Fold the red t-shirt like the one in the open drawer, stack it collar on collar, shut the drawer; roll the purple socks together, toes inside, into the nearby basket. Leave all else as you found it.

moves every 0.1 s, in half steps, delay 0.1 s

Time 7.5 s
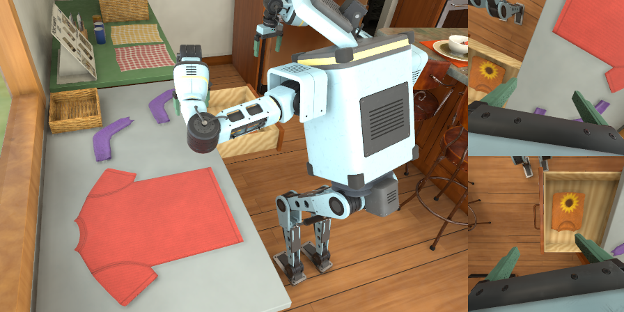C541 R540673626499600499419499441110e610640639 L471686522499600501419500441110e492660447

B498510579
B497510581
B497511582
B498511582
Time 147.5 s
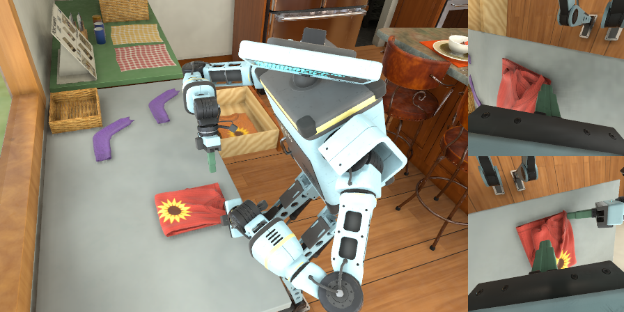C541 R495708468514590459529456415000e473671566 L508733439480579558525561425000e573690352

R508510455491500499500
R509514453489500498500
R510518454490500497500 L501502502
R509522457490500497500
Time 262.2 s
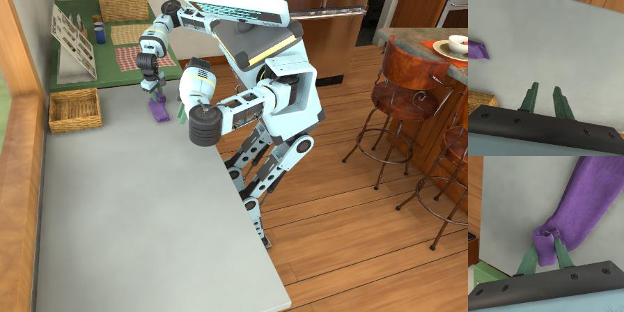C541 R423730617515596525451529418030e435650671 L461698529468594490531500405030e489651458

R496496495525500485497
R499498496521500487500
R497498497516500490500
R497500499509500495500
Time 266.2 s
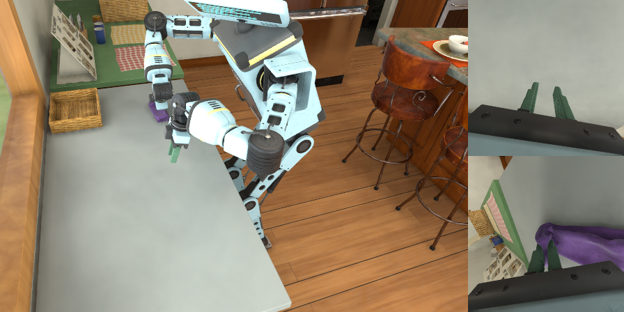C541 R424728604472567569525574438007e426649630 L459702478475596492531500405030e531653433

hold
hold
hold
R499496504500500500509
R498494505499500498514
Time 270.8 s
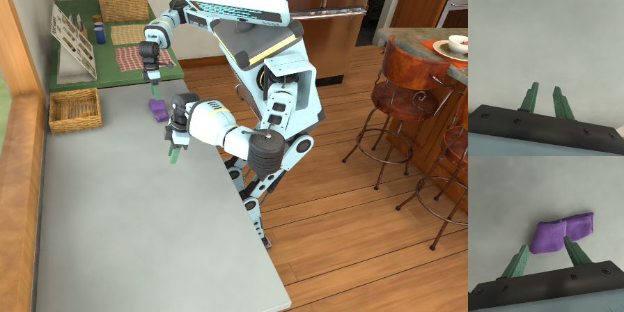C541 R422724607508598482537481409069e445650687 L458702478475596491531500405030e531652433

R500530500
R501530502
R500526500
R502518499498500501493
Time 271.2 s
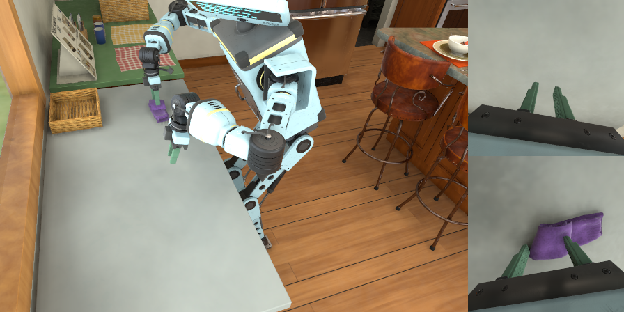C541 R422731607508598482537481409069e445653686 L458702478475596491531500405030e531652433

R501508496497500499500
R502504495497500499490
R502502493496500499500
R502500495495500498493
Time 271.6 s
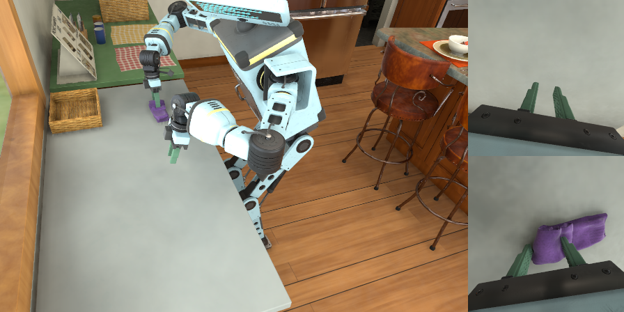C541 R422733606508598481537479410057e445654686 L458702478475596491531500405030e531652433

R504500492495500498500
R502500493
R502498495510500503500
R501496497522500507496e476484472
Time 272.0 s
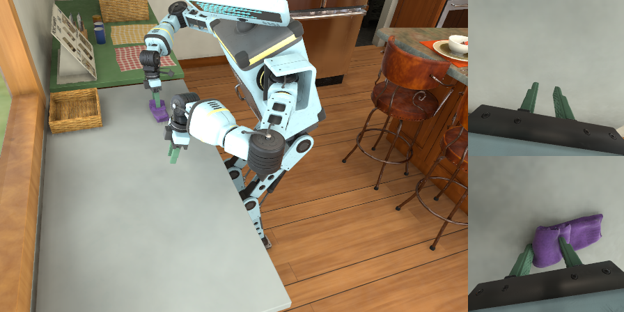C541 R423733605509597479537477410050e444654685 L459702478475596491531500405030e531652433

R499494498527500512500
R499492498530500513497
R501492497530500513500
R501494497529500511497
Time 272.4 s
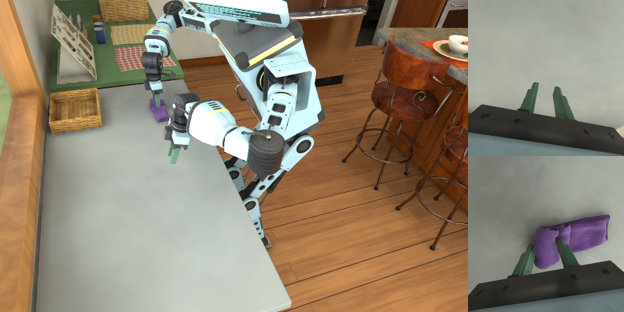C541 R423731605500600500538500408043e437650676 L458702478475596491531500405030e531653433

R499492496529500511500
R499492496530500513497
R501492496530500513500 L500500500502500499500
R502494495529500511497
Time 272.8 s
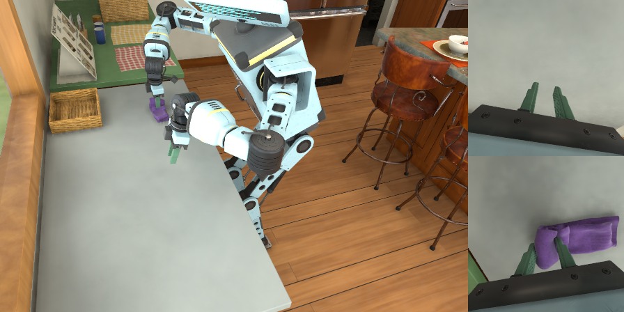C541 R423730604491597522537524410037e431649663 L458702478475596491531500405030e531653433

R501494496529498511500e479490438
R501496496527498510496
R502496495522500509500
R503500497517500507500
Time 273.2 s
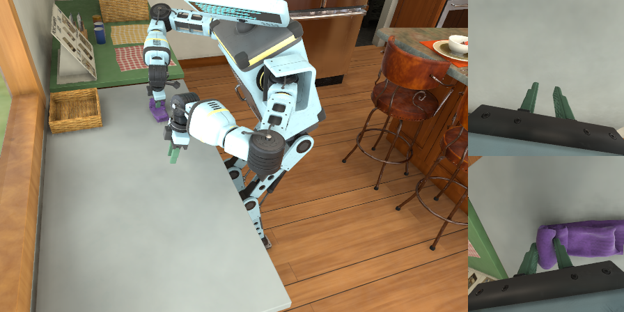C541 R423728603483590541534545417030e428648650 L458702478475596492531500405030e531653433

R501500497510500503500
hold
hold
hold
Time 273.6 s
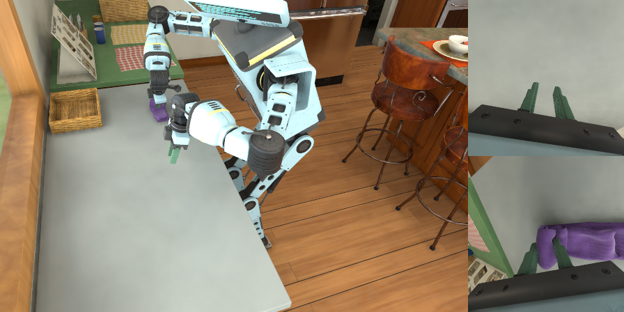C541 R424728602481586547533550420030e427648647 L458702478475596492531500405030e531653433

R502502499497500499493
R503504497496500499490
R502504495495500498493
R502504495495500498491
R502504495496500499500
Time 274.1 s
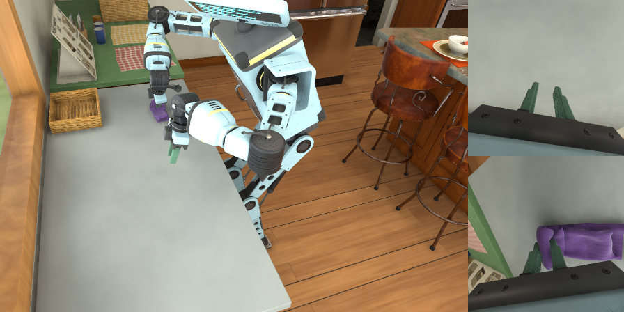C541 R424729602482588544534547419013e427648648 L458702478475596492531500405030e531653433

R502504495496500499493
R501504496497500499493
R501504496499500498495
R501502496500500500495
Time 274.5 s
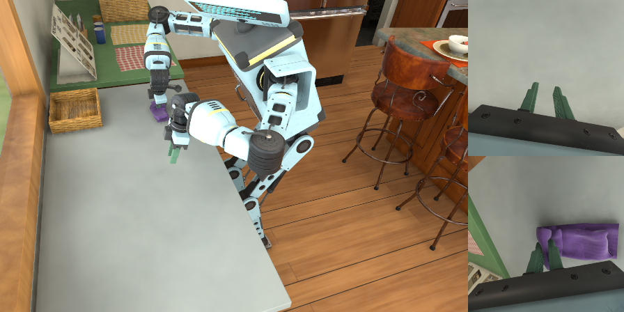C541 R425730601483589542534545418010e427649648 L458702478475596492531500405030e531653433

R501500497500500500495
hold
hold
R500496500503500501500
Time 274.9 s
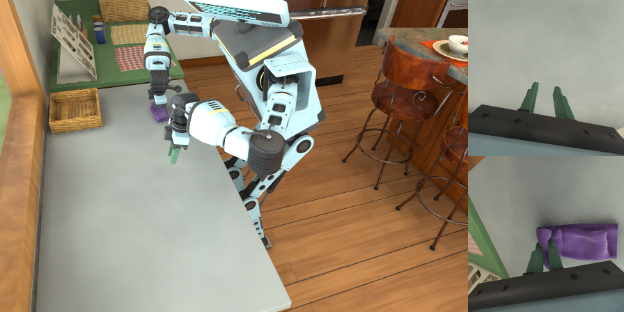C541 R425730600483589542534545418010e427649648 L458702478475596492531500405030e531653433

R500490500508500504500
R501484497512500504500
R501482496515500506500
R501482496517498507500
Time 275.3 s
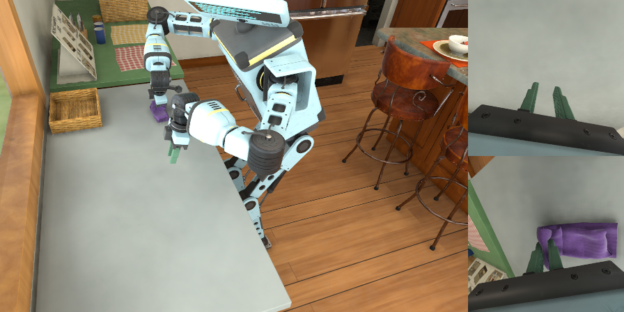C541 R425727600480585549532553422010e426648643 L458702478475596492531500405030e531653433

R502482495520500508500
R503482490522500509500e498490444
R504484488522500509500e500482437
R503486490520500508500e502482442
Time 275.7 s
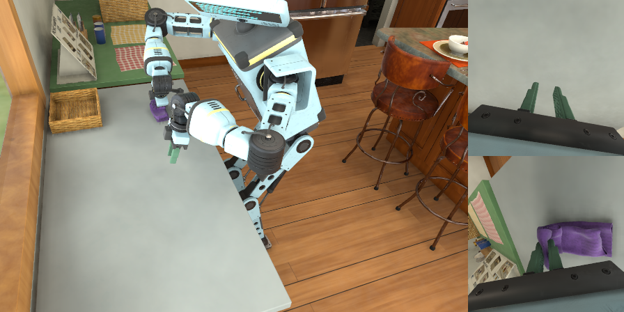C541 R426723598474575561528567431010e426645631 L458702478475596492531500405030e531652433

R504490492515500506500e504486454
Re503490478
R499498498503500501500
hold
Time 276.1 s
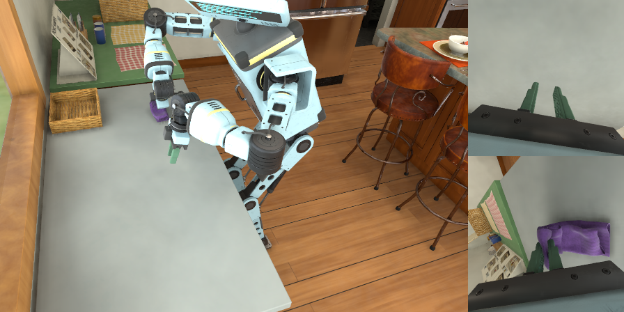C541 R426722597472570566526572435010e426643625 L459702478475596492531500405030e531652433

R500500500
hold
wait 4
R502496499507498502500
R501494497512498504500e505488465
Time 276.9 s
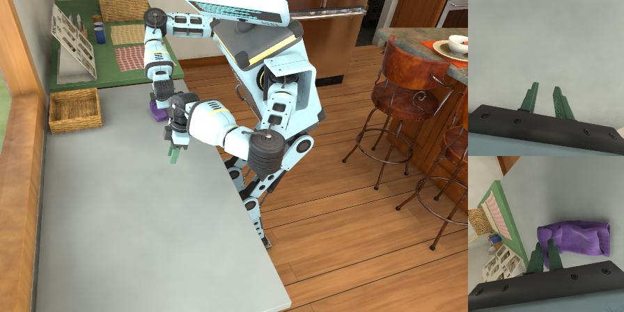C541 R426722597472569567526572436010e427643624 L458702478475596492531500405030e531652433

R502492495515500506500e509482451
R502490493517500507500e509490453
R502494493517500507500
R504498492516500505500
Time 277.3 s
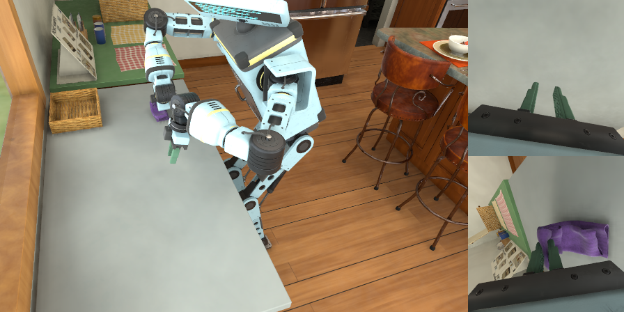C541 R427720596469560574523580445010e428641614 L458702478475596492531500405030e531652433

R504498492515500506500e510500461
R504498492515500506500e513492458
R503498490513500506500
R503500490512498504500
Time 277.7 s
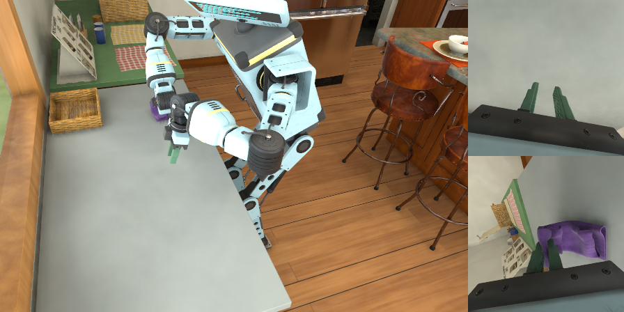C541 R427719594467550580519587454010e431642606 L458702478475596492531500405030e531652433

R504502492512500504500e511506469
R504502492510500505500 L500500500
R503502490508500504500e512500473
R502500495505500502500
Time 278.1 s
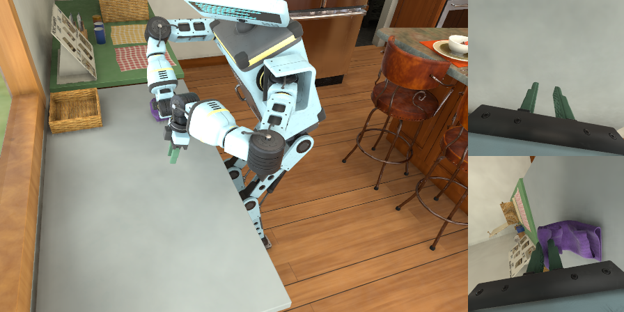C541 R428720592465542584517591461010e433643599 L459702478475596492531500405030e531652433

R501500497
hold
hold
hold
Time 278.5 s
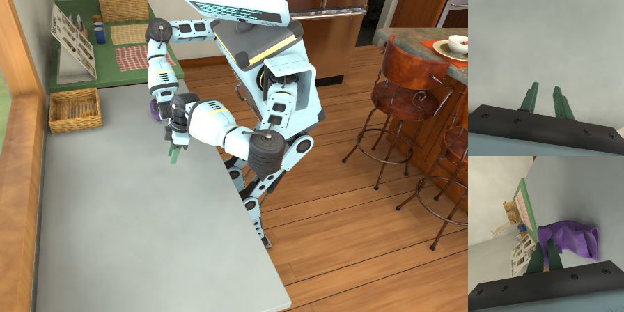C541 R429720592465541584516591462010e434643598 L459702478475596492531500405030e531652433

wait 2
R500502500
R498506501
R499510498499500498500
R499510498
R501510497495500498500
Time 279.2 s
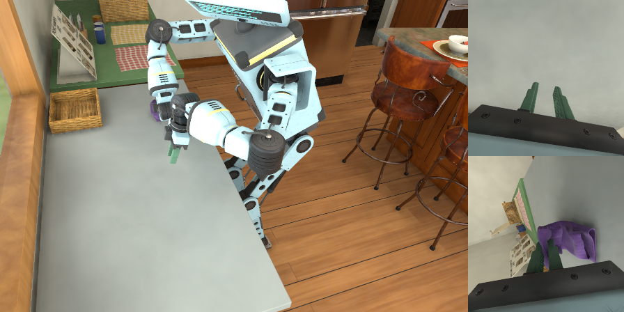C541 R428722591465542584517591462010e434644598 L459702478475596492531500405030e531652433

R501512496492500496500
R502510493492500496500
R504510492490500497500
R505508490488500496500
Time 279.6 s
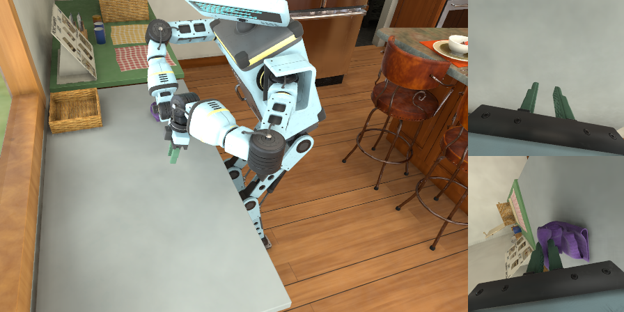C541 R429724590466548581519588456010e433644600 L459702478475596492531500405030e531652433

R504506488488500496500
R504506488490500495500
R505506490490500495500
R505506490490500495500
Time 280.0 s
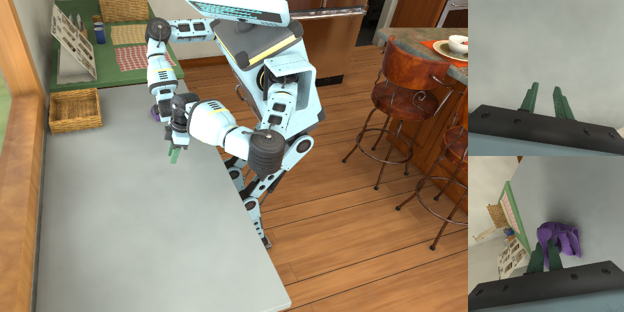C541 R430726587468556576522583449010e432644602 L459702478475596492531500405030e531652433

R504506488490500495500
R504506488488500496500
R503504490490500497500
R502502495493500498500
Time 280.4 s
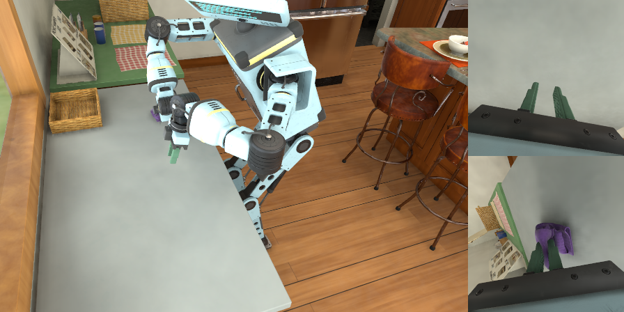C541 R431727585470563572525578442010e431643604 L459702478475596492531500405030e531652433

hold
hold
R500500500
R500500500500500500515
R500498500500500500509
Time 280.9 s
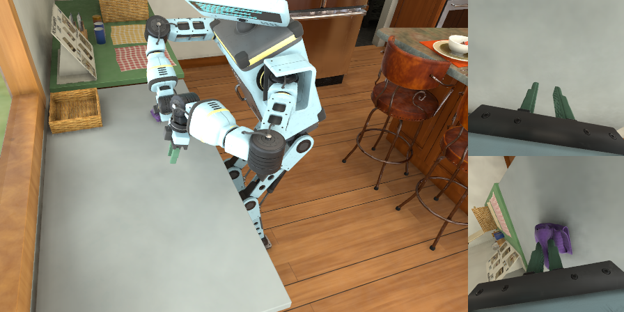C541 R431727585470564571525577441017e431643604 L459702478475596492531500405030e531652433

R499494503499500498506
R500492500493502498500
R502492495485502494500
R505494490480500490500
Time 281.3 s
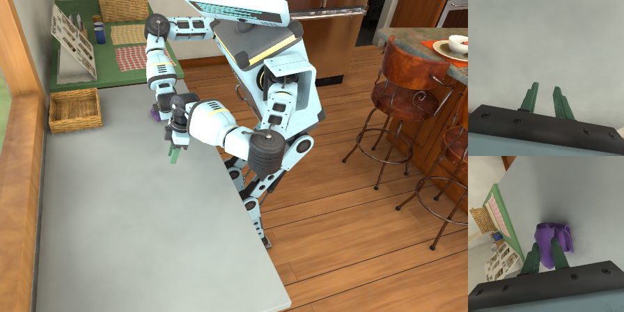C541 R431725584472568567526573437023e430641607 L459702478475596492531500405030e531652433

R504496488473500490500
R504498488468500488500
R506502487468500486503
R507504485468500486500
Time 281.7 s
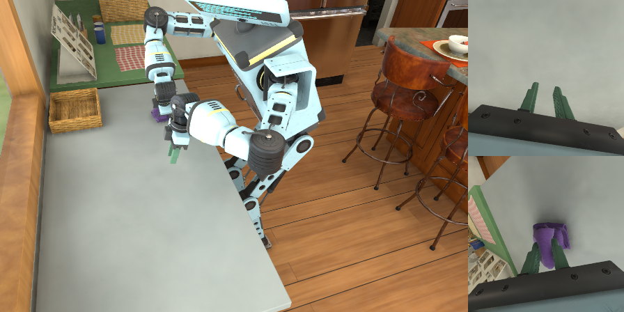C541 R432725582479584550533554423026e428638618 L459702478475596492531500405030e531652433

R507504485466502486504e493496555
R507506485466502486500
R507506485466500486504
R506506485466500486500
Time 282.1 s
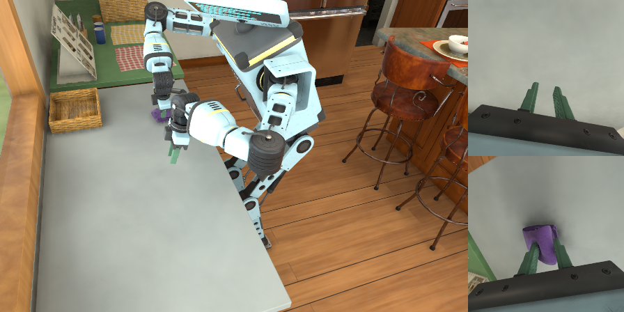C541 R434726578489596527537529412034e427638632 L459702478475596492531500405030e531653433

R506506485468500486500
R504508488468500488500
R504508492471500489500
R503508497478500491500
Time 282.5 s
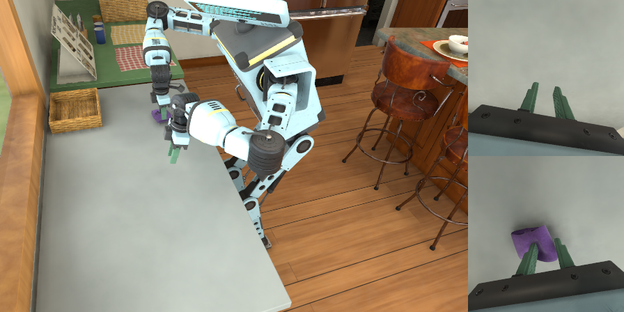C541 R435727576498600504538504408034e427642645 L459702478475596492531500405030e531653433

R501506497485500494500
R501498497492500496500
R501490496497500499503
R501480496
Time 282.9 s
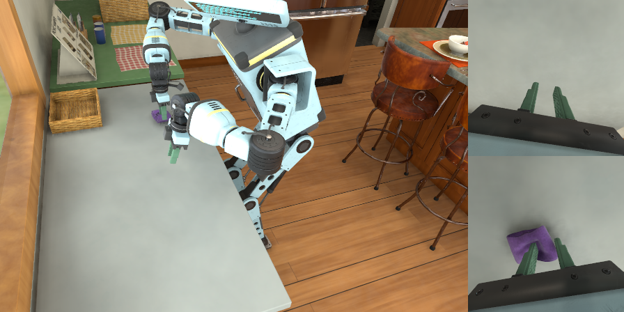C541 R435727575501600496538496408037e428644649 L459702478475596492531500405030e531653433

R501474497499500498506
R500472500497500499500e504480511
R499472503496500499510
R496472508495500498500
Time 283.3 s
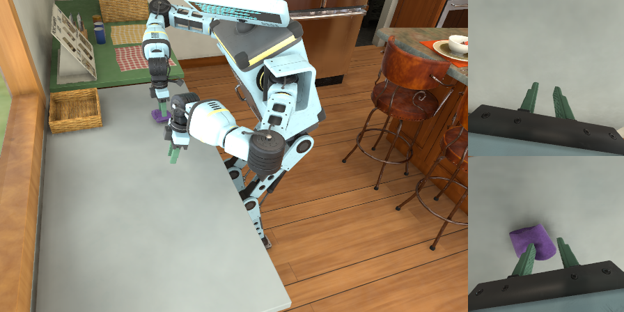C541 R435721575502600494538494408053e428640651 L458702478475596492531500405030e531652433

R495474516494500496510
R493480522495500498500
R489490525495500498510
R489496525495500498500
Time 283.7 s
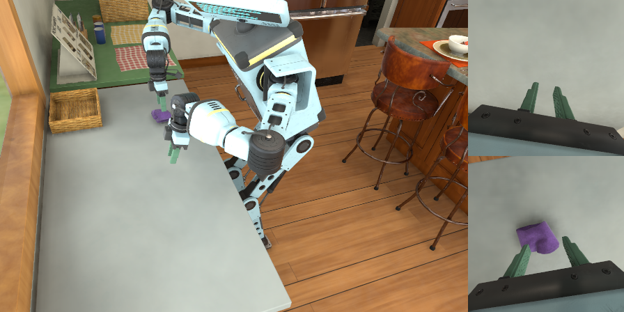C541 R433716579504599490538489408074e431639659 L459702478475596492531500405030e531653433

R491498524496500499509
R490500527497500499500
R488502527497500499505
R491502524
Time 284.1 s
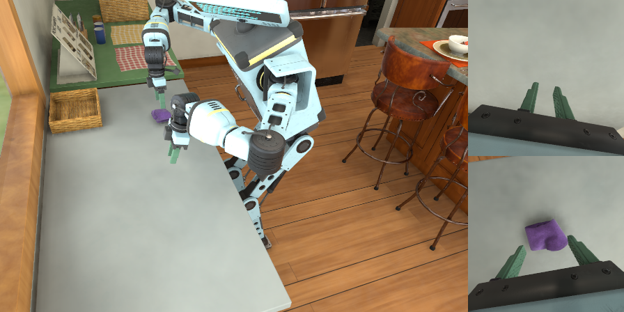C541 R431716585505599487538486409088e433641667 L459702478475596492531500405030e531653433

R493502517
R495500510
hold
R500500500
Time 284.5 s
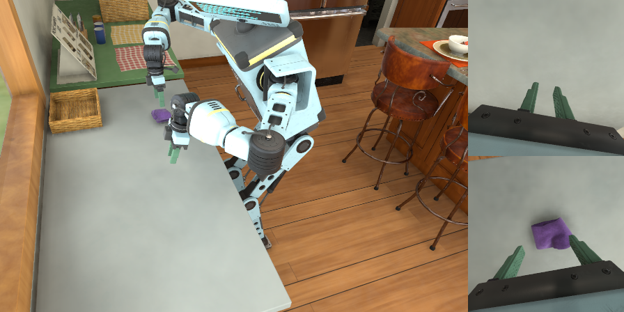C541 R430716588505599487538486409088e435641669 L459702478475596492531500405030e531653433

hold
R500500500499500498518
R501502496497500499500
R501504489495498498500
R503508484490496497500
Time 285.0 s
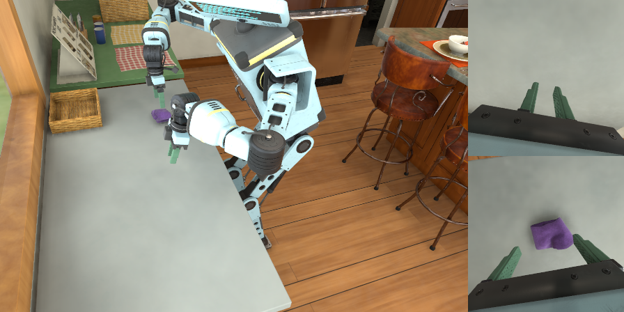C541 R430717587507599485538484409106e434642669 L459702478475596492531500405030e531653433

R504514482488496496500e499508496
R503518484490496495500
R502520487490496495500
R503524490490498497500
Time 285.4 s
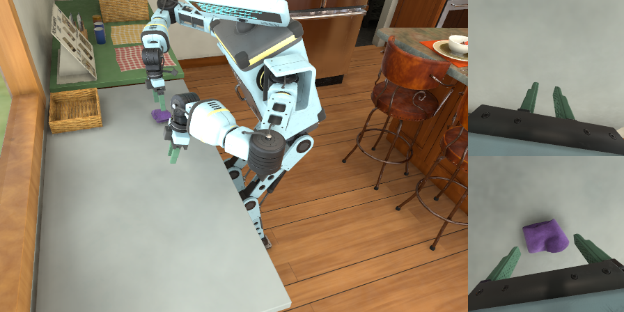C541 R431721583511597478541475412106e434644669 L459702478475596492531500405030e531652433

R503526497492500496500
R502528499495500498500
R500532500496500499500
R500530500497500499500
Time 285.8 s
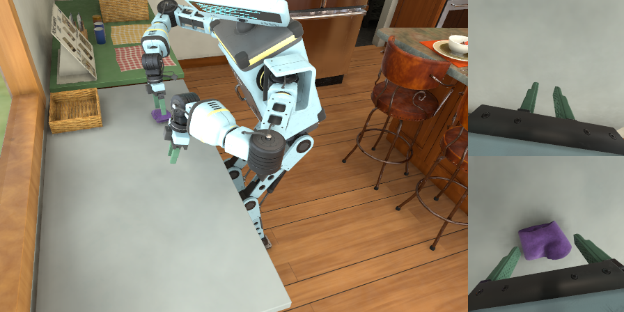C541 R431727582512596473540471413106e434649670 L459702478475596492531500405030e531652433

R500524500499500498495
R500514500
R501506502498500501492
R498504501501500502500
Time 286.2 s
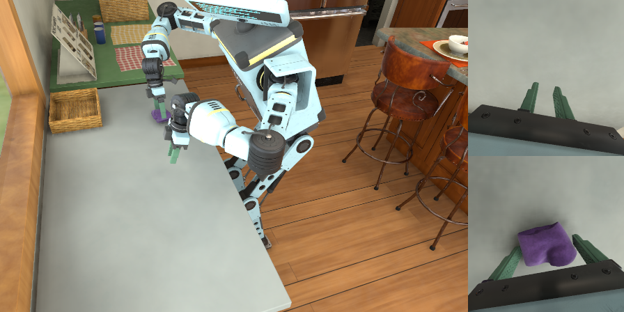C541 R431730582513595473540470414096e434650670 L459702478475596492531500405030e531652433

R498506501505500502494
R498508501510500503500
R500508500510500505495
R500508500510500505500
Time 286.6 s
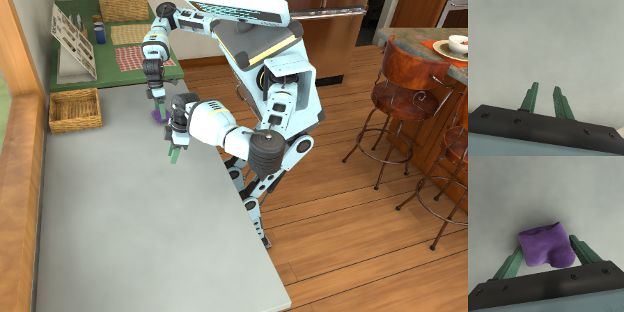C541 R431732583510597478541476412084e433650666 L459702478475596492531500405030e531652433

R501506497508500504494
R502504495
R504502494500500500495
R504502494
